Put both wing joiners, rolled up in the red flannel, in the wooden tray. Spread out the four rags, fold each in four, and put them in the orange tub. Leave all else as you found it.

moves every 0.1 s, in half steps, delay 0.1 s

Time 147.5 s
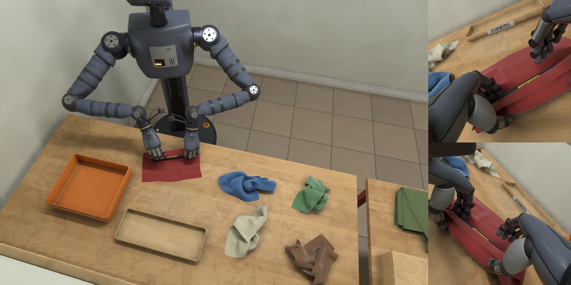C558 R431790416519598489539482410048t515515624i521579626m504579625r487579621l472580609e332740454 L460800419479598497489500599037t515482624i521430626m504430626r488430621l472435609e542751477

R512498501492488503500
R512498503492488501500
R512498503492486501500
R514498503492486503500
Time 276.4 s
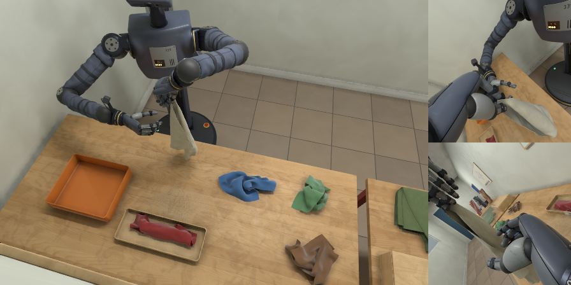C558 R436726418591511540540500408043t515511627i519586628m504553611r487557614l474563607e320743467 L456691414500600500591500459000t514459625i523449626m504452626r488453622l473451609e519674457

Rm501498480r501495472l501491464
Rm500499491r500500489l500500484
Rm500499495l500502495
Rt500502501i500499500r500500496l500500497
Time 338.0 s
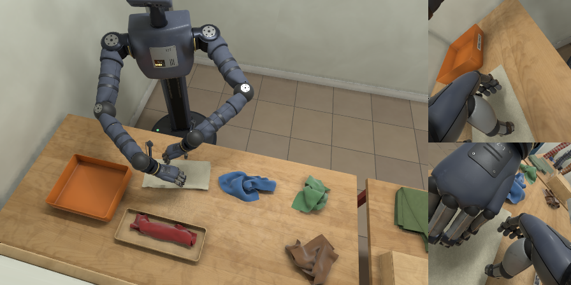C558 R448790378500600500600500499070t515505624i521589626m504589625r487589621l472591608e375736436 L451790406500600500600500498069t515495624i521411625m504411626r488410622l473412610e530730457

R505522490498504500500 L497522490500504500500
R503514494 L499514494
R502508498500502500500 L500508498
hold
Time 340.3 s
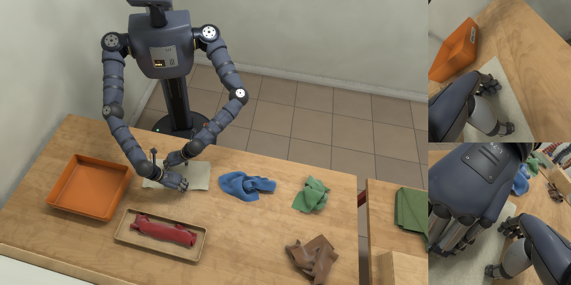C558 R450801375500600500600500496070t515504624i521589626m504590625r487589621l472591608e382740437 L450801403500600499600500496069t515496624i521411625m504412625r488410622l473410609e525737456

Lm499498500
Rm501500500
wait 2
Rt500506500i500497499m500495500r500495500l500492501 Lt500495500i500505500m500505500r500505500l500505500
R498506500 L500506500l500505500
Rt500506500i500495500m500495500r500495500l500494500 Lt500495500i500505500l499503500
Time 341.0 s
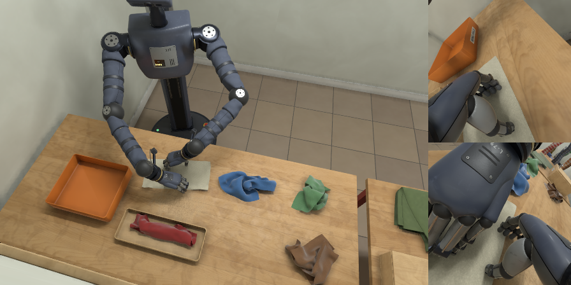C558 R450801375500600500600500496066t515506624i521587625m504587625r487587621l472586609e382740437 L450801403500600499600500496066t515494624i521413625m504413625r488413622l473414610e525737456

R498508500t500505500i500494500m500495500r500495500l500495500 L502508500t500495500i500505500m500505500r500505500l499498499
Rt500505500i500494500r500495500l500495500 Lt500495500i500505500m500505500r500505500l499497498
Rt500505500i500495500m500495500r500495500l500494500 Lt500495500i500505500m500505500r500505500l499497498
Rt500505500i500495500m500495500r500495500l500495500 Lt500495500i500505500m500505500r500505500l499492498
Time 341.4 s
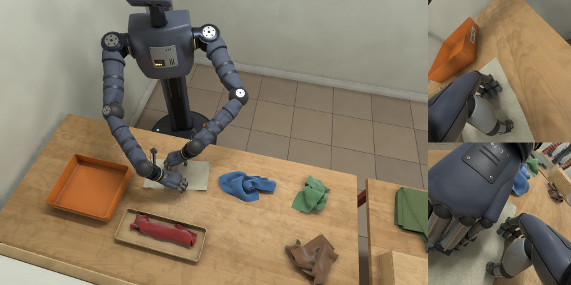C558 R450801375500600500600500496057t515510624i521582625m504582625r487581621l472579609e382740437 L450801403500600499600500496058t515491624i521417625m504419625r488419622l473418611e525737456

R500508498t500505500i500495500r500495500l500495500 Lt500495500i500505500m500505500r500505500
Rt500505500i500495500m500496500r500495500l500495500 Lt500495500i500505500m500505500r500505500
Rt500505500i500495500m500496500r500495500l500495500 Lt500495500i500505500m500505500r500505500
Rt500505500i500495500m500496500r500495500l500495500 Lt500495500i500505500m500505500r500505500
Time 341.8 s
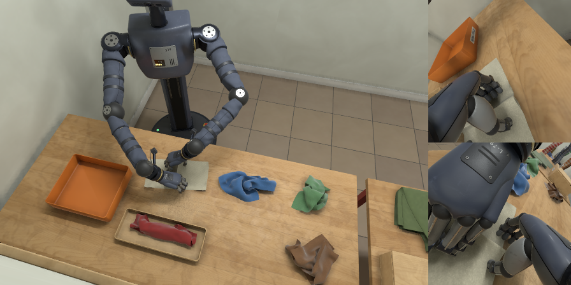C558 R450801375500600500600500496048t514514624i521578625m504577625r487574622l472572609e383740437 L450801403500600499600500496049t515487624i521421625m504424625r488425622l472410609e525737456

Rt501505500m500496500r500495500l500495500 Lt500495500i500505500m500505500r500506500
Rt501505500i500496500m500496500r500495500l500495500 Lm500504500r500506500
Rt501505500i500496500m500496500r500495500l500495500 Lt500496500i500505500m500505500r500506500
Rt500505500i500496500m500496500r500495500l500495500 Lt500496500m500505500r500506500
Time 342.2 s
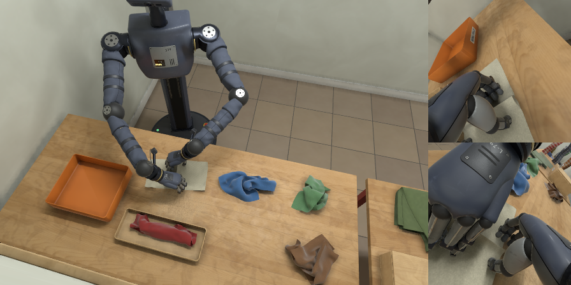C558 R450801375500600500600500496040t515517624i521573625m504572625r487568622l472566609e383740437 L450801403500600499600500496041t515483624i521425625m504430625r488432622l472410609e525737456

Rt500505500i500496500m500496500r500495500l500495500 Lt500495500i500504500m500505500r500506500
Rt500505500i500496500m500496500r500495500l500495500 Li500504500m500505500r500506500
Rt500506500i500496500m500496500r500495500l501495500 L502508500t501495500i501504500m500505500r500506500
Rt500506500i500496500m500496500r500495500l501495500 Lt501495500i501505500m500505500r500506500
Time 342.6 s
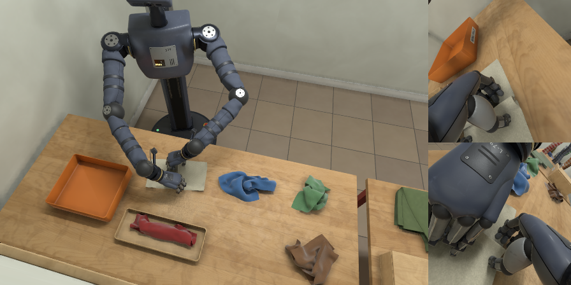C558 R450801375500600500600500496032t515521624i521569625m504567625r487562622l472560609e383740437 L450801403500600499600500496032t514480624i521429625m504436625r488440622l472410609e525737456

Rt500506500i500496500m500496500r500495500l500495500 Lt501495500i500505500m500505500r500506500
R500508500t500507500i500496500m500496500r500495500l500495500 Lt500495500i500505500m500505500r500506500
Rt500507500i500496500m500496500r500495500l500495500 Lt500494500i500505500m500505500r500506499
Rt501507499i500496500m500496500r500495500l500495500 Lt500494500i500505500m500505500r500506499
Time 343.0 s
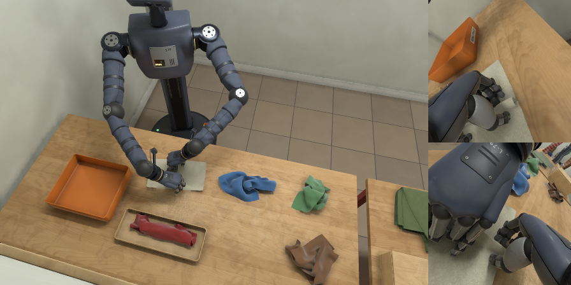C558 R450801375500600500600500496022t514526625i521565625m504562625r487555622l472553609e383740437 L450801403500600499600500496023t515475625i521433625m504442625r488447622l472410609e525737456

Rt501507499i500495500m500496500r500495500 Lt500494500i500506500m500505500r500505500
Rt500507500i500495500m500496500r500495500 Lt500494500i500506500m500505500
Rt500505500i500495500m500496500r500495500 Lt500493500i500506500m500505500
Rt500505500i500495500m500496500 Lt500492499i500507499m500505499
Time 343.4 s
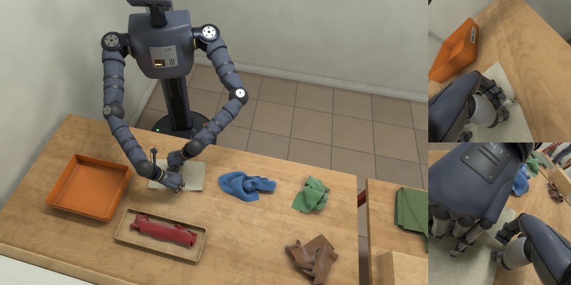C558 R450801375500600500600500496010t515533624i521559625m504557625r487549622l472549609e383740437 L450801403500600499600500496013t514471625i521438626m504448626r488453622l472410609e525737456

Rt500506500i500495500m500496500 L502508500t501491499i500507499m500505500
Rt500506500i500494500m500496500 Lt501493499i500507499
Rt500506500i500494500m500496500 Lt501497499i500506500
Rt500507500i500493499m500495500 Li500507500
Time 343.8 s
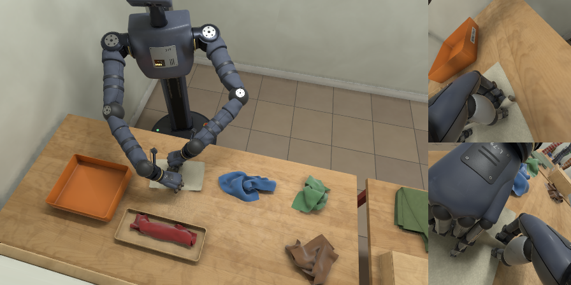C558 R450800375500600500600500496002t515537625i521555626m504552625r487547622l472549609e383740437 L450800403500600499600500496005t513468626i521443626m504452626r488453622l472410609e525737456

Rt500503499i500492498m500495500 Li500508499
Rt500509498i499493498m500498499 Lt501495499
Rt501515495i498491497m500496498 L502510500t502489498i499505498m500502499
Rt501521493i498489496m500495497 Lt502484496i499506498m500503498
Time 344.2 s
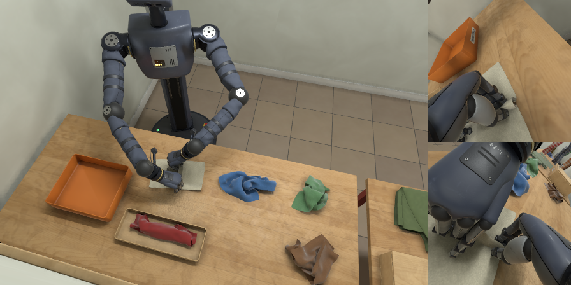C558 R450800375500600500600500496000t515537626i522552626m504551626r487547622l472549609e383740437 L450801403500600499600500496003t514469625i522450626m504453626r488453622l472410609e525737456

Ri499488496 Lt503479494i499507497m501504498
hold
hold
L502508502
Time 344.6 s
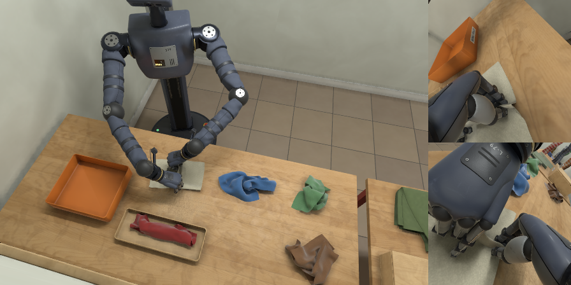C558 R450800375500600500600500496000t515538626i522552626m503551626r487547622l472549609e383740437 L450801403500600499600500496000t513466625i521452625m505453626r488453622l472410609e525737456

hold
Rt501520493
L502510502
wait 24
R498492498 L502492502
R498474498 L502474502502502500500
R498450498 L500452500
R498436500 L500438502502500500500m500506497
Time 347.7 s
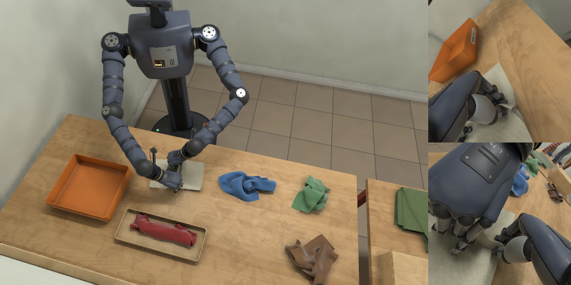C558 R450798375500600500600501496000t515538626i522552626m503551626r487547622l472549609e381739437 L450798403500600499600500495000t514465625i521451625m505452626r488453622l472410609e526736456

R498428502 L500430502
R500428502500498500500 L500428502e509460493
R500428500 L500428502502498500500e512456495
R502428502500498500500 L500428504
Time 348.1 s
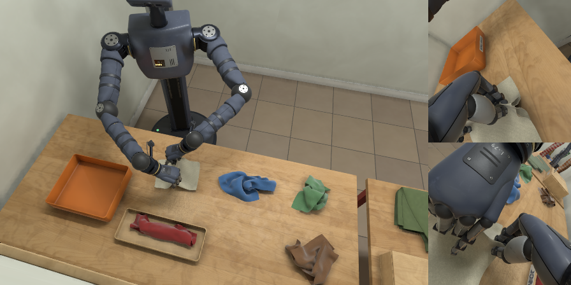C558 R449784375500600500600500496000t516538626i522552626m503551626r487547622l472549609e377734435 L450784403500600500600500495000t514465625i521451625m504452626r488453622l472410609e528729455

R503426506500496500500 L501428506502496500500
R503426506500494500500e495462492 L501426508500494500500
R503428508500494500500e495460492 L499426508500494500500
R505428508500494500500 L499428508500494500500
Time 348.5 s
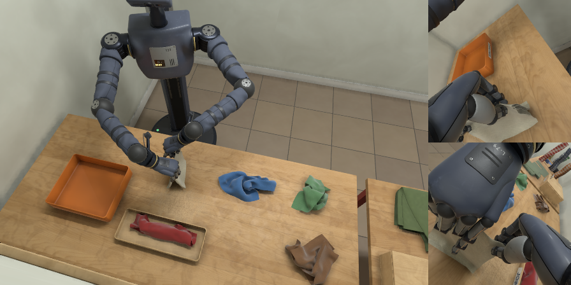C558 R450768376500600500600500499000t516538626i522552626m503551626r487547622l472549609e375726433 L450768404500600501600500498000t513465625i521451625m504452626r488453622l472410609e531721455

R505428508500494500500 L501428508
R505428508502494500500 L501430508500496500500
R505434506502494500500 L499436506502494500500e504460500
R503444506500496500500 L499444506502494500500
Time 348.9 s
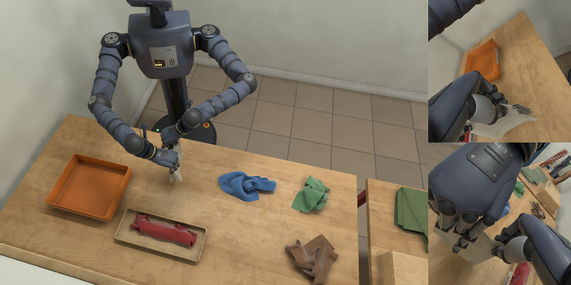C558 R451752378500600500600500503000t516538626i522552626m503551626r487547622l472549609e376719432 L450753406500600500600500502000t513465625i521451625m504452626r488453622l472410609e532713455

R500456504500496500500 L500456504
R500468502 L500466504500498500500
R502484502 L500484502
hold
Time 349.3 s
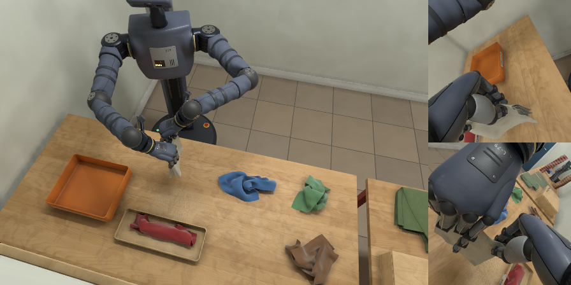C558 R451743379500600500600500506000t516538626i522552626m503551626r487547622l472549609e377714431 L450743407500600501600500505000t513465625i521451625m504452626r488453622l472410609e533707455

L500500500
hold
hold
hold
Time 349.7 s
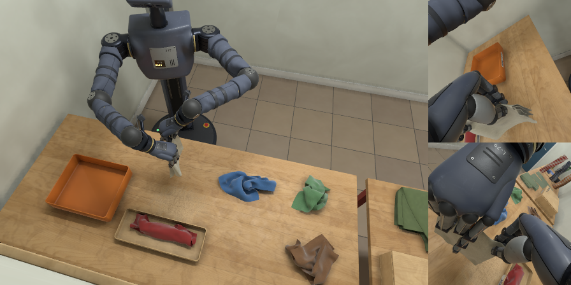C558 R451742379500600500600500506000t516538626i522552626m503551626r487547622l472549609e378713431 L450742407500600501600500505000t513465625i521451625m504452626r488453622l472410609e533707455

hold
hold
B503500495
B510500483
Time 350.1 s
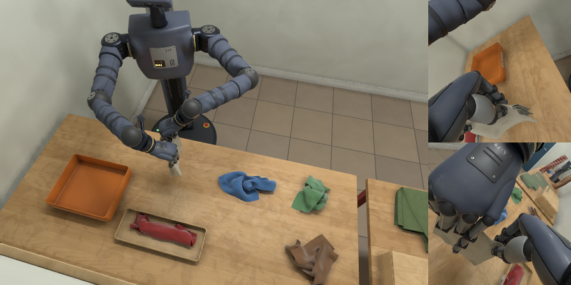C558 R451742379500600500600500506000t516538626i522552626m503551626r487547622l472549609e378713431 L450742407500600501600500505000t513465625i521451625m504452626r488453622l472410609e533707455

B519499466
R493504493 L493504495 B527499451
B533498441
R494502497 B538498434
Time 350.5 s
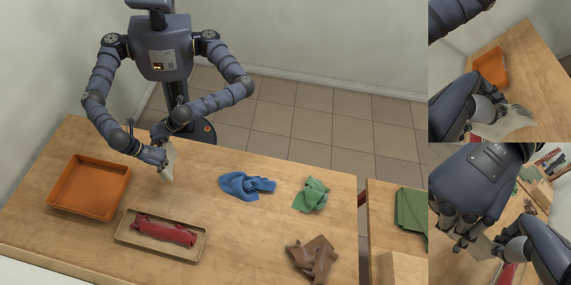C558 R438742371500600500600500497000t516538626i522552626m503551626r487547622l472549609e369713430 L439742399500600500600500496000t513465625i521451625m504452626r488453622l472410609e525707439

B540497430
B540497430
B537498435
B532498445
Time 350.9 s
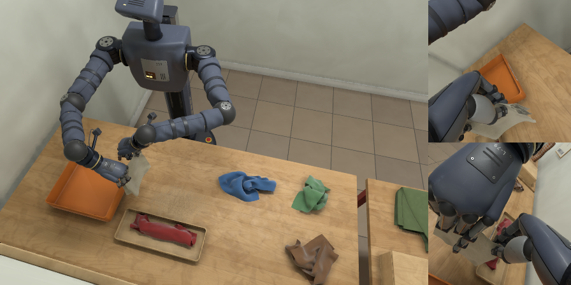C558 R403742357500600500597500476000t516538626i522552626m503551626r487547622l472549609e348714429 L410742383500600501597500475000t513465625i521451625m504452626r488453622l472410609e503707406

B526499454
B518499468
B509500485
R508498503 L508496503
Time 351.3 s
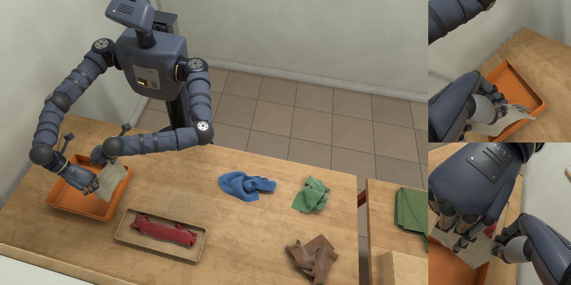C558 R378742351500600500593500463000t516538626i522552626m503551626r487547622l472549609e334714430 L388742376501600501593500462000t513465625i521451625m504452626r488453622l472410609e484707386

L508496503
R504498502
hold
hold
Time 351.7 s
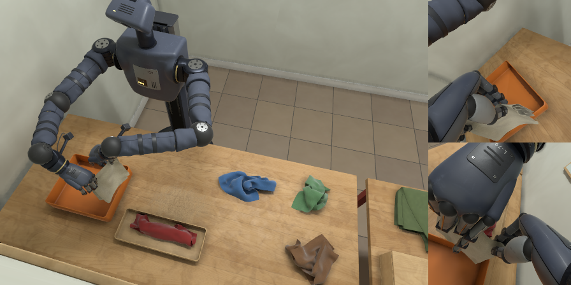C558 R378742351500600500593500462000t516538626i522552626m503551626r487547622l472549609e333714430 L389742377500600501592500462000t514465625i521451625m504452626r488453622l472410609e484707385

hold
hold
hold
hold
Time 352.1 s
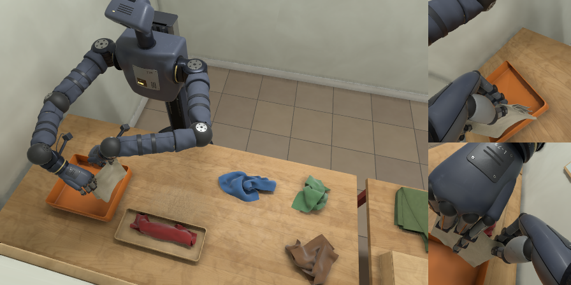C558 R378742351500600500593500462000t516538626i522552626m503551626r487547622l472549609e333714430 L388742376501600501592500462000t514465625i521451625m504452626r488453622l472410609e484707385

hold
hold
hold
hold
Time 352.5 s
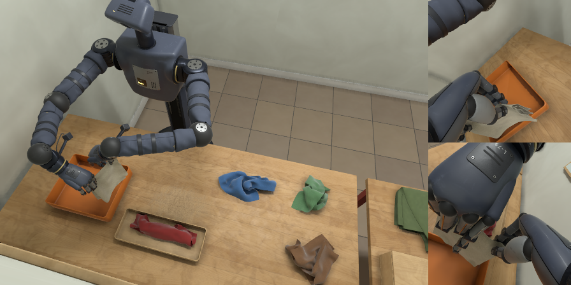C558 R377742351500600500593500462000t516538626i522552626m503551626r487547622l472549609e333714430 L388742376501600501592500462000t514465625i521451625m504452626r488453622l472410609e484707385

hold
hold
hold
hold
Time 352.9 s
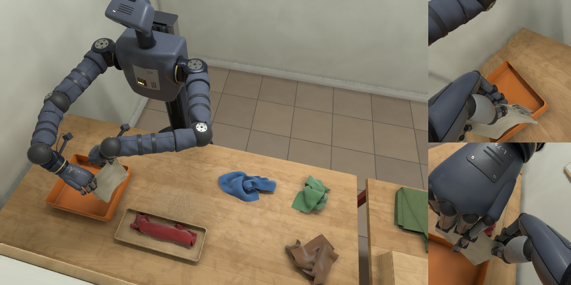C558 R378742351500600500593500462000t516538626i522552626m503551626r487547622l472549609e333714430 L388742377501600501592500462000t514465625i521451625m504452626r488453622l472410609e484707385

hold
hold
hold
hold
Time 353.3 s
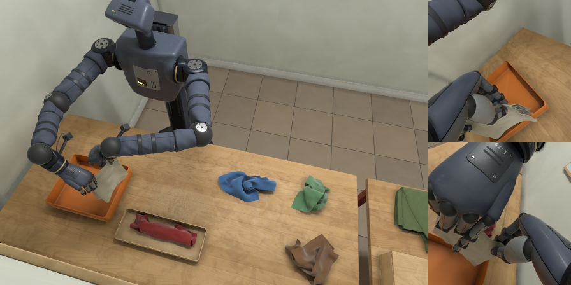C558 R378742351500600500593500462000t516538626i522552626m503551626r487547622l472549609e333714430 L388742377501600501592500462000t514465625i521451625m504452626r488453622l472410609e484707385

hold
hold
hold
hold
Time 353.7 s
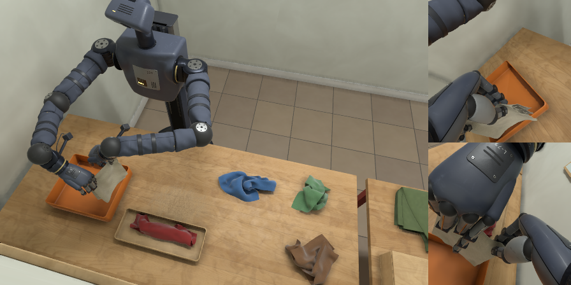C558 R378742351500600500593500462000t516538626i522552626m503551626r487547622l472549609e333714430 L388742376501600501592500462000t514465625i521451625m504452626r488453622l472410609e484707385

hold
hold
R488500503500498500500 L488500505500498500500
R475502508500496500500 L475502508500496500500
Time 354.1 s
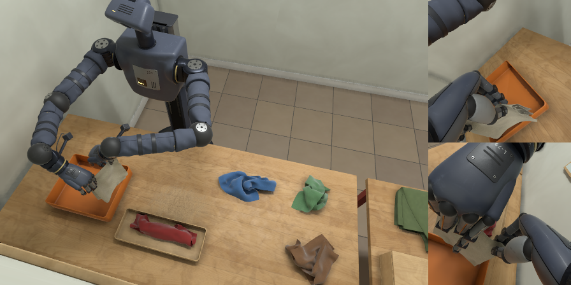C558 R378742351500600500593500462000t516538626i522552626m503551626r487547622l472549609e333714430 L388742376501600501592500462000t514465625i521451625m504452626r488453622l472410609e484707385

R463504511500496500500 L461504511500496500500
R455504512500494500500 L455504514500494500500
R451504514500492500500 L451504516500494500500
R449506515500494500500 L449504517498494500500
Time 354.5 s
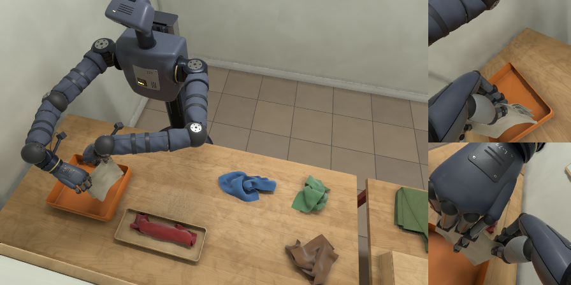C558 R371743353500600500594500466000t516538626i522552626m503551626r487547622l472549609e330715432 L381743379501600501594500465000t513465625i521451625m504452626r488453622l472410609e478707385

R449506515500494500500 L447506517498492500500e456492502
R447504515500492500500 L447506517500492500500e456488504
R447504515500492500500 L447504517500492502500
R447506515500494500500 L449506517500492502500
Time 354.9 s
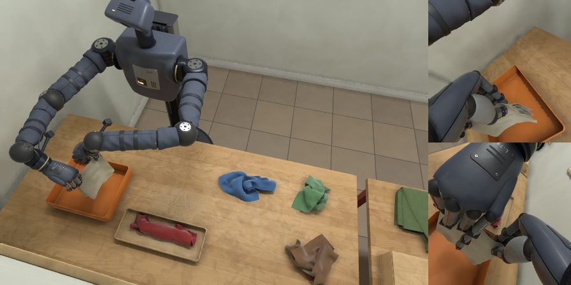C558 R360744356500600500596500471000t516538626i522552626m503551626r487547622l472549609e325715435 L370744382501600500595499469000t513465625i521451625m504452626r488453622l472410609e468705385

R449506513500494500500 L449504517500494500500
R449508513 L447506519500494500500
R449510513500496502500e485494509 L447508517
R449512513e483494514 L449512517498496500500
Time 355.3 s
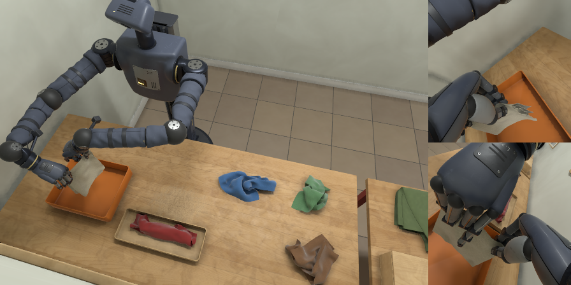C558 R349745359500600500597499474000t516539626i522553626m503551626r487547622l472549609e321716438 L358745385500600500597500474000t513465625i521451625m504452626r488452622l472410609e459705387

R449514513500500500500 L449514517
R451516512 L449516517
R449516513 L449518515
R451518512 L449518515
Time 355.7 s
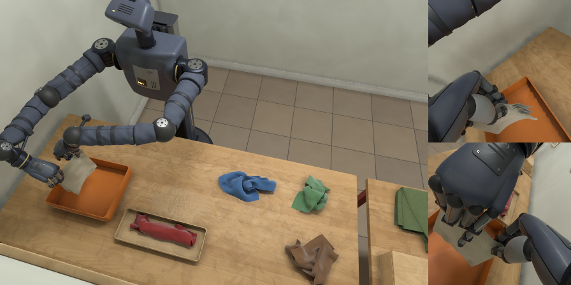C558 R338748362500600500597500475000t516539626i523553626m503551626r487547622l472549609e318716441 L347748388500600500597500475000t513465625i521451625m504452626r488452622l472410609e448706390

R453522512 L449518515
R457526510 L451520514
R464534507 L459528512e462510523
R476542506 L469540509e469514517
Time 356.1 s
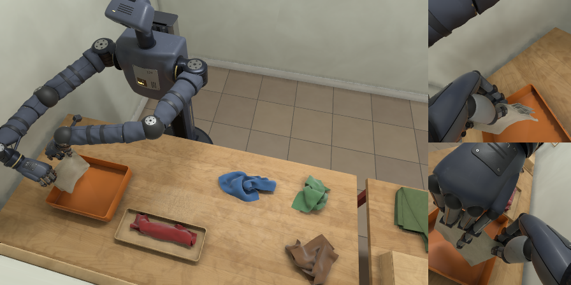C558 R328753364500600500597500475000t516539626i522553626m503551626r487547622l472549609e315718443 L336752391500600500597499475000t513465625i521451625m504452626r488452622l472410609e437709395

R490550503 L480548506
R500552500 L492552503
R516546495500500502500 L508550497500500502500
R531540491500500504500 L522548496
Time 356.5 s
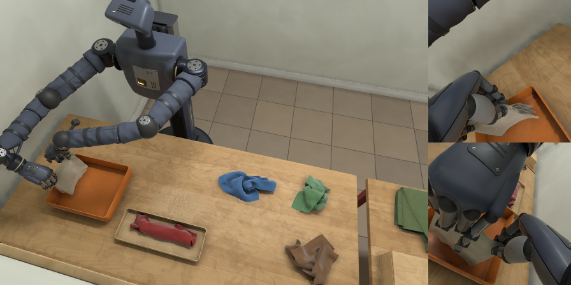C558 R325763365500600500597500475000t516539625i522553626m503551626r487547622l472549609e315723444 L331761392500600500597499476000t513464625i521451625m504452626r488453622l472410609e432713398

R541532488501500506500 L535540491
R545528488503500506500e513508491 L545532490
R545528488503500506500e515506489 L547530488
R545530490501500506500 L545530490
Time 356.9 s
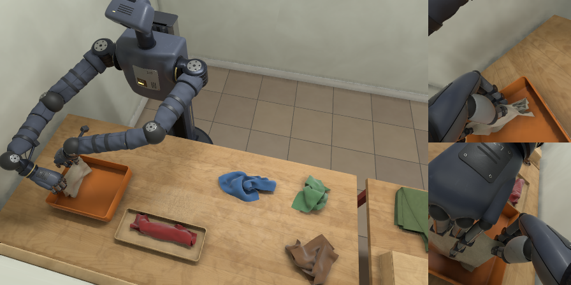C558 R332771363497600501597503475000t516539625i522553626m503551626r487547622l472549609e317726442 L338770391500600500597500475000t513464625i521451625m504452626r488453622l472410609e439718394

R543532490501500506500 L543532490
R541534490501500506500 L541534490
R539534489501500508500 L541536490e539514489
R539534491503500508500 L541536490e535512489
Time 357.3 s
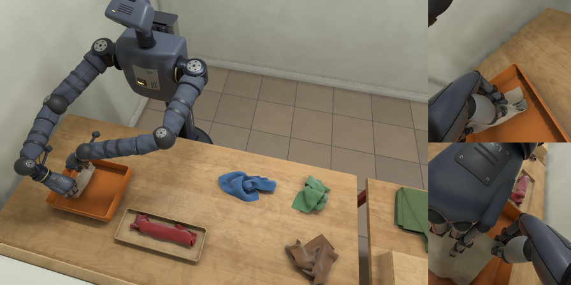C558 R341778361492600502597508475000t516539625i522553626m503551626r487547622l472549609e321729440 L347777388500600500597500475000t513464625i521451625m504452626r488453622l472410609e448722390

R539534491503500506500 L539536491
R541536490501500506500 L541536490
R541534488501500506500 L541534490
R541532490501498506500 L541534490
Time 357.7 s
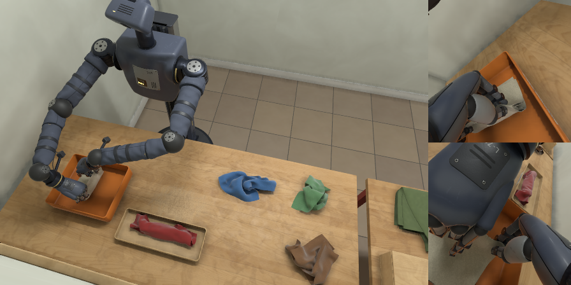C558 R350786359487599503596513475000t516539625i522553626m503551626r487547622l472549609e326732438 L356785386500600500597500476000t513464625i521451625m504452626r488453622l472410609e456725388

R543530488501500506500 L543532488
R541528488 L543532488
R539526491500500504500 L539528491
R533522491500500504500 L536524493e530506497
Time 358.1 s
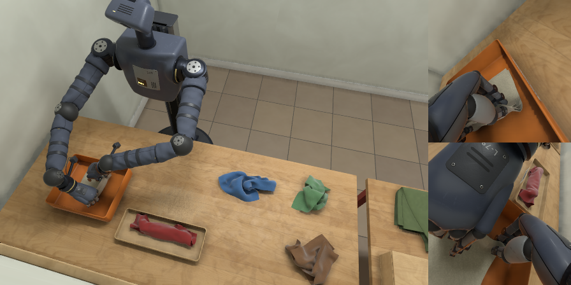C558 R359792356483599504595517476000t516539625i522553626m503551626r487547622l472549609e333735434 L365792383500600500597500475000t513464625i521451625m504452626r488453622l472410609e465730388

R526518494500500504500 L528518494
R520512496 L520512496
R510506497 L510506499
hold
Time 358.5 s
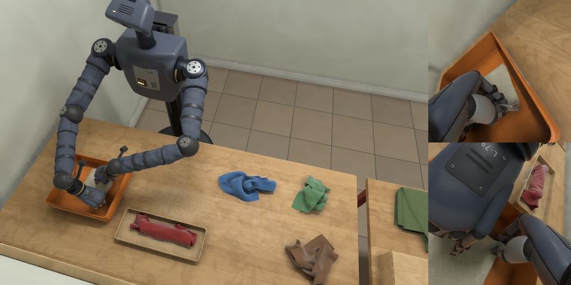C558 R365796355481598505595520476000t516539625i522553626m503551626r487547622l472549609e338736432 L371796382500600500597500475000t513464625i521451625m504452626r488453622l472410609e470731387

hold
R500500500
Rm501495497r500501500 Lm500505497l500501500
R506498497t500511496i498495498m501501499r500506501l499505501 L508498497t503491496i499500499m500499498r499494500l500505501
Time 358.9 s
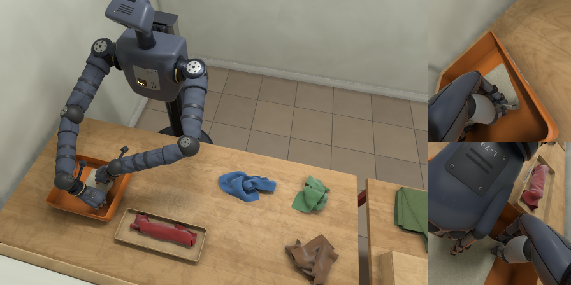C558 R365797355481598505595520476000t516539625i522553626m503551626r487547622l472549609e339736432 L372796382500600500597500475000t513464625i521451625m504452626r488453622l472410609e470731387

R512492495t499496499i499510501m501512500r499514501l499513501 L514492495t502503499i500488501m500488500r499486500l500511501
R516482495t499485499i499515499m501515499r499521500l500519500 L516482495t502512500i500481501m500481500r499478500l500515500
R518474494500498498500t499482499i499518499m500514499r501515500l501515500 L514474497t501515501i500481500m500484500r499486500l501510499
R512468497500498496500t500487500i500511499m500510500r501509499l501508499e498480496 L510468497t500510501i500489500m500488500r501493499l500505499
